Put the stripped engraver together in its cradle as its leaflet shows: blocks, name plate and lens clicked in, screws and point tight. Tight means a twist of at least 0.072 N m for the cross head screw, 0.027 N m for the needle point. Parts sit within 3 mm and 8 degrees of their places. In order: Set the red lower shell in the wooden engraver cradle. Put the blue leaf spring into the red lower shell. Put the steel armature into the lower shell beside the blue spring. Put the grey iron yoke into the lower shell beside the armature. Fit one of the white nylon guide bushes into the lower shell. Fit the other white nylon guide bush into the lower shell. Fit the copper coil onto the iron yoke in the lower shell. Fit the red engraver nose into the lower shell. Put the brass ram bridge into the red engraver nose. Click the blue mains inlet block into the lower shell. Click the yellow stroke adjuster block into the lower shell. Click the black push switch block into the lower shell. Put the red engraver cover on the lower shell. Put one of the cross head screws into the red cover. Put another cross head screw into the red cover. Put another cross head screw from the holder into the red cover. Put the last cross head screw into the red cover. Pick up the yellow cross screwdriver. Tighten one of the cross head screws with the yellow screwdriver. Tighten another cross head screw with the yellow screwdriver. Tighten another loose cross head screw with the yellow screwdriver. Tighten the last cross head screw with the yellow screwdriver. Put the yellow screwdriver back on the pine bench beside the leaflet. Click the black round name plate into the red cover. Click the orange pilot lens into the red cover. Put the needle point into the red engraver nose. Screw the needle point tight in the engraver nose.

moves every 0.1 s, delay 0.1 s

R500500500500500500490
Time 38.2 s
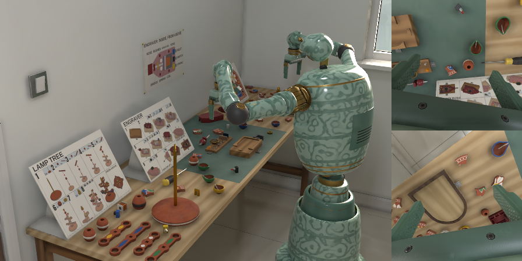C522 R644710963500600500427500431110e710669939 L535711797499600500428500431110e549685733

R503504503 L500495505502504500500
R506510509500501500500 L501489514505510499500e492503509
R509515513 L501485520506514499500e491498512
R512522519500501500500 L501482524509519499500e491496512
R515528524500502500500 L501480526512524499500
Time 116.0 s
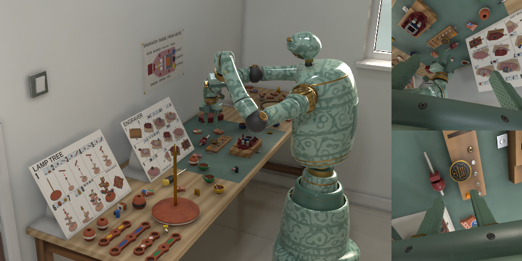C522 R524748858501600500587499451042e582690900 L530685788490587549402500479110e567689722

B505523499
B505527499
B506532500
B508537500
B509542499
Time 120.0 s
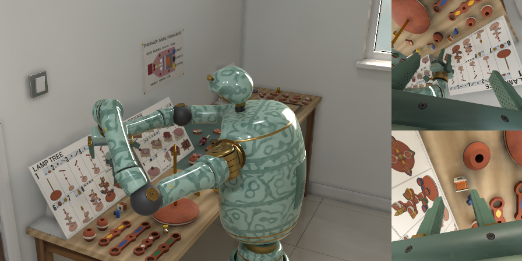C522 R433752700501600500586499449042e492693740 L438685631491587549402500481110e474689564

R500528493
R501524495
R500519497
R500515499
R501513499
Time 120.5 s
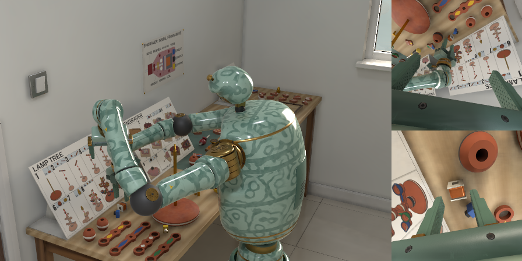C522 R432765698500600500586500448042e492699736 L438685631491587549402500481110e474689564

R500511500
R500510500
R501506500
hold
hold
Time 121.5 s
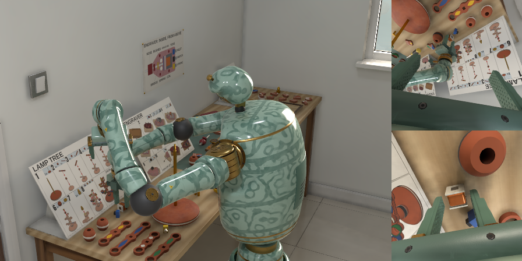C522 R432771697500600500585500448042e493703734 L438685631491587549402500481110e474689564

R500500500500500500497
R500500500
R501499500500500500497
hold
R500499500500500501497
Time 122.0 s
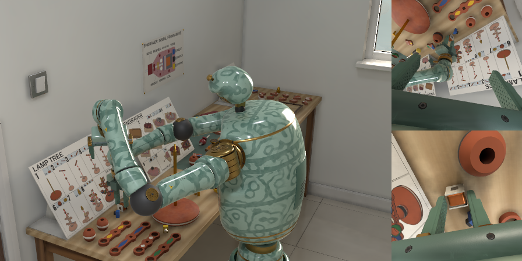C522 R432771697500600500585500448033e493703734 L438685631491587549402500481110e474689564

R500500500
R500500500500500500497
hold
R501499500500500500497
hold
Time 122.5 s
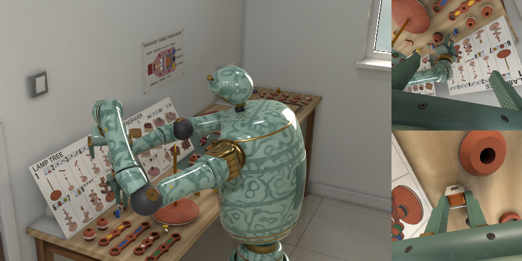C522 R432771697500600500585500448026e493703734 L438685631491587549402500481110e474689564

R500498500500500500497
R500489500
R501477500
R503465503
R506457507e498474520
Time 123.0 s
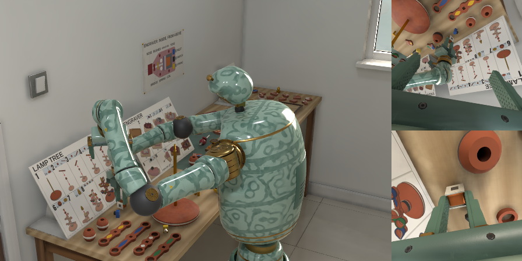C522 R433764698500600500585500448027e492698738 L438685631491587549402500481110e474689564

R515459518e501472536
R525467529
R532481537500499499500
R536492542
R538498543
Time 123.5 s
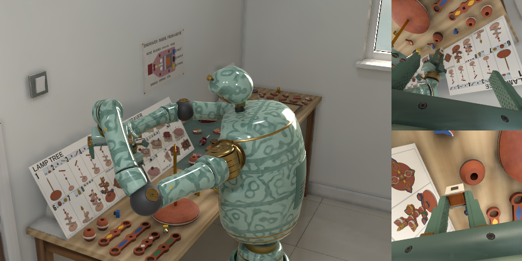C522 R444748711498600500586501449027e498688764 L438685631491587549402500481110e474689564

R538499543
R538500543500499498500
R538500544
R538500544500499499500
R538500543
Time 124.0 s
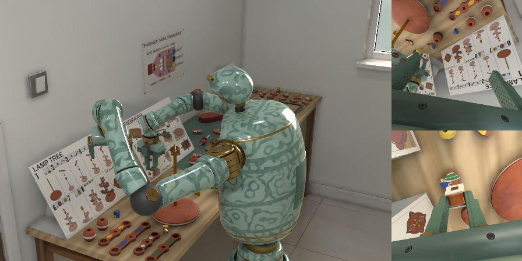C522 R464748734499600500586501449027e515687789 L438685631491587549402500481110e474689564

R538500543500499499500
R538500544
R538500543501499499500
R538500543
R538500544500499499500
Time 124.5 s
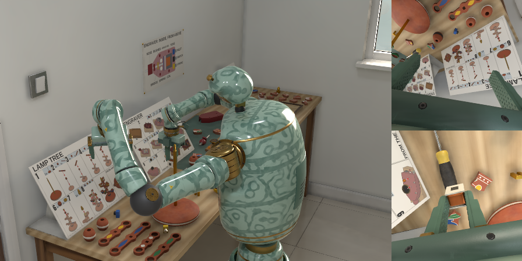C522 R484748757499600500587501451027e541687806 L438685631491587549402500481110e474689564

R538500544
R538500543500499499500
R537500543
R537500543501499500500
R538500543
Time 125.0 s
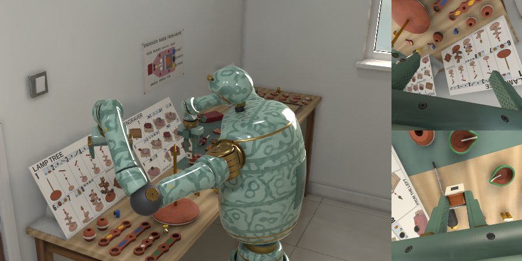C522 R504748780499600499588500452027e573688811 L438685631491587549402500481110e474689564

R538500544
R538500544500499499500
R538500544
R537500543501499500500
R537500543e536500486
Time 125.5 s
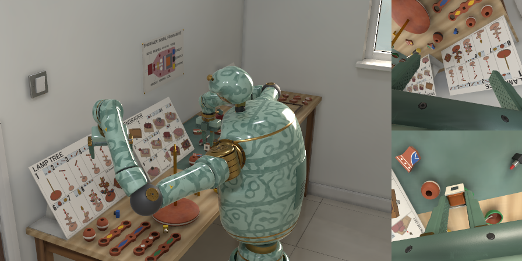C522 R523748801499600499589500454027e594686807 L438685631491587549402500481110e474689564

R538499543
R538499543500499499500
R538500543
R537500543e517503490
R537499543501500500500e514505491
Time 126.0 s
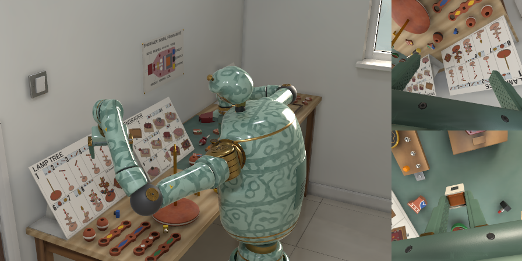C522 R543748824500600499589500455027e610685800 L438685631491587549402500481110e474689564

R537499543e510503493
R536500542501499500500e504503497
R534502540e501502499
R532504537e498503502
R527507531e496504503
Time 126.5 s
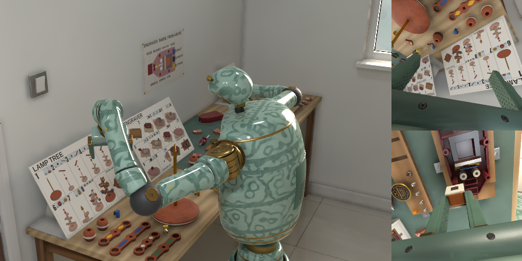C522 R565750848499600499590500456027e614688797 L438685631491587549402500481110e474689564

R520509524
R511506513502500499500
R502501505
hold
hold
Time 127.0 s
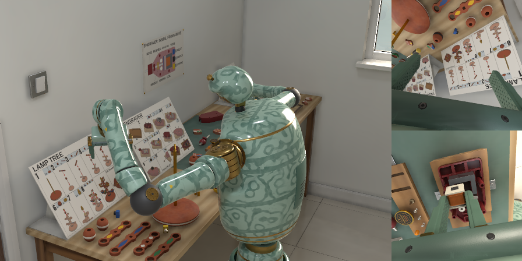C522 R572753857499600500590501456027e613689798 L438685631491587549402500481110e474689564

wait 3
R500499499
hold
hold
R505501496499500500500
R509502492498501500500
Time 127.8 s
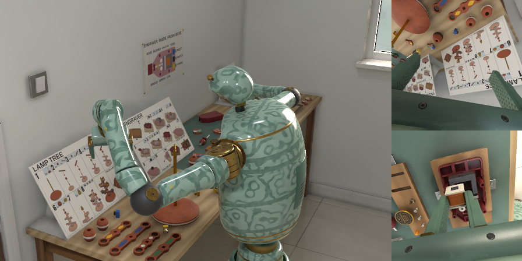C522 R572753857500600501590501456027e613689798 L438685631491587549402500481110e474689564

R507502494
R502502498
R500505500
R500506500
R500503499
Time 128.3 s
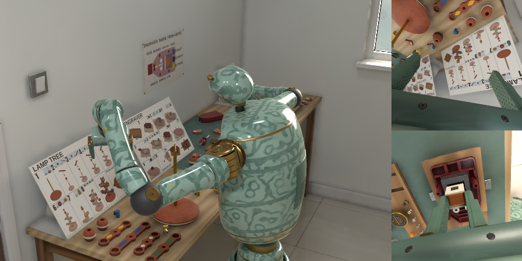C522 R574755855500600499589500455027e615689797 L438685631491587549402500481110e474689564

hold
hold
hold
R500500500
R500501499
R500501499
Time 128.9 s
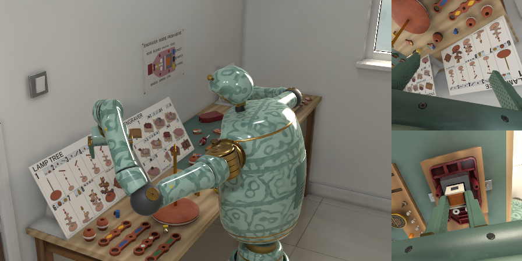C522 R574756854500600499589500455027e615689797 L438685631491587549402500481110e474689564

R501501499
R501502500
R501503500
R500499500
R500499500
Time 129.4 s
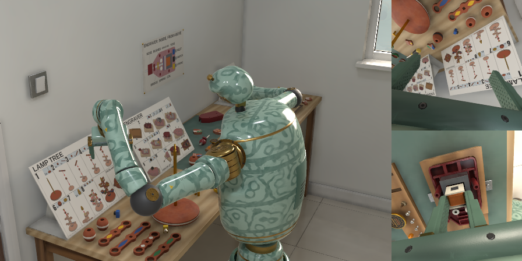C522 R574756854500600499589500455027e615689797 L438685630491587549402500481110e474689564

hold
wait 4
R501500500
R502500501
hold
R501500501
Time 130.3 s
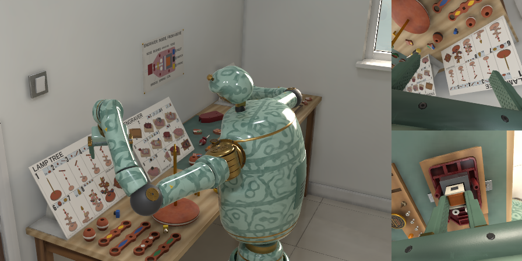C522 R574756854500600499589500455027e615689797 L438685631491587549402500481110e474689564

hold
R500500499
hold
R500500498
R500500499
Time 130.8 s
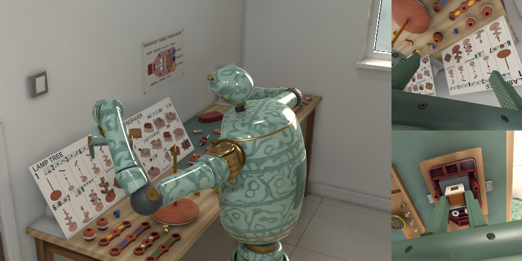C522 R574757854500600499589500455027e615689797 L438685631491587549402500481110e474689564

R500500500
R499500500
R499500500
R500500501
R501501501
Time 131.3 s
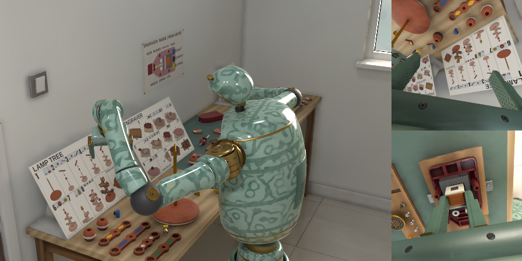C522 R574757854500600499589500455027e615689797 L438685631491587549402500481110e474689564

R501501500
R501501499
R501502499
R501502499
hold
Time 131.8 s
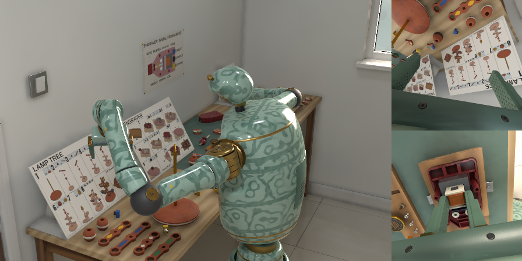C522 R574758854500600499589500455027e614689797 L438685631491587549402500481110e474689564

hold
R500499500
R500500500500500499500
hold
R500501500
R500503500
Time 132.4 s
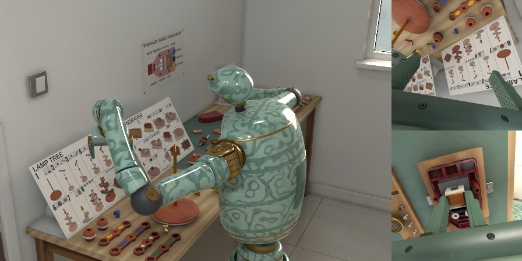C522 R574759854501600499589499455027e614689797 L438685631491587549402500481110e474689564

R500504500
R500503500
R501502500
R501502499
R500502499
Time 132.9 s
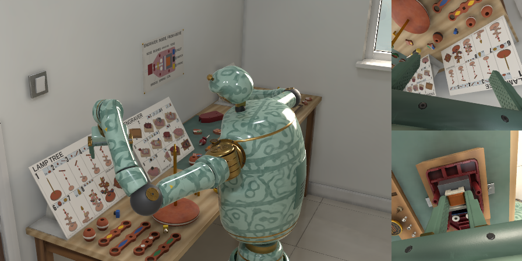C522 R574761854501600499589499455027e614689798 L438685631491587549402500481110e474689564

R500502500
hold
R500499500
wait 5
R501500500500500500510
R501500500500500500505
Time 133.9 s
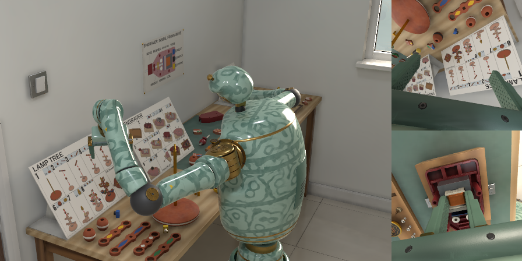C522 R574762854500600499589499455027e613689798 L438685631491587549402500481110e474689564

hold
R500496500
R500493500
R500489499
R500485499
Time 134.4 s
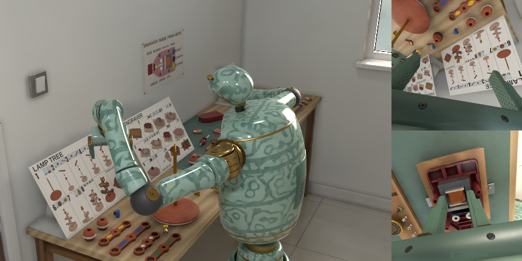C522 R574760854501600499589499455032e614688797 L438685631491587549402500481110e474689564

R501481500
R501481500
R500487500
hold
hold
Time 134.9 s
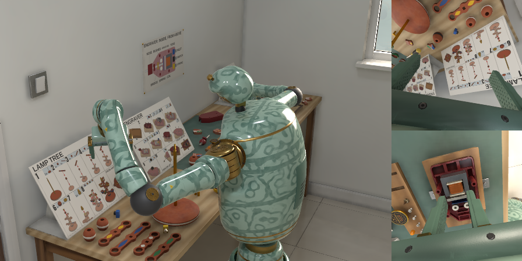C522 R574752854500600499589499455032e615687797 L438685631491587549402500481110e474689564

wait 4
R501500500
hold
hold
hold
R486494504501500500509
R471489509502501500500
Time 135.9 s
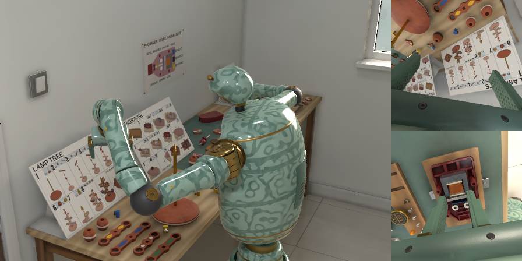C522 R574752855501600499589499455034e615687797 L438685631491587549402500481110e474689564

R460491513503501499500
R454494515504502498500
R452497516504502497500
R450498517505502498500
R450500517505502498500
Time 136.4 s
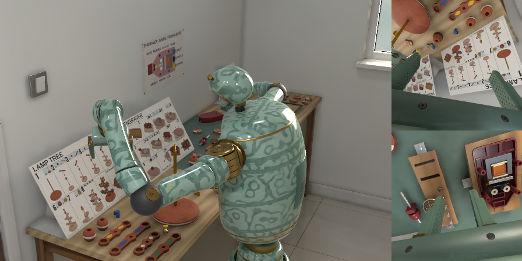C522 R551748863504600505588499452041e599686806 L438685631491587549402500481110e474689564

R451500517505502498500
R454501515505501498500
R458503514505501499500e453500505
R464505512
R472504510502500500500
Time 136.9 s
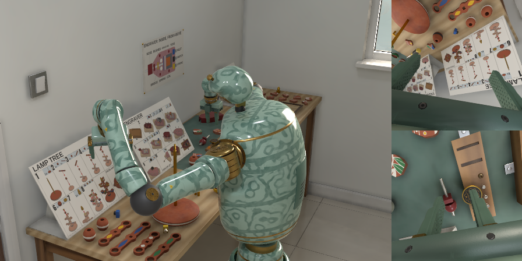C522 R524749872507599512586500450041e567687811 L438685631491587549402500481110e474689564

R485504505
hold
hold
hold
R498513495500498500500
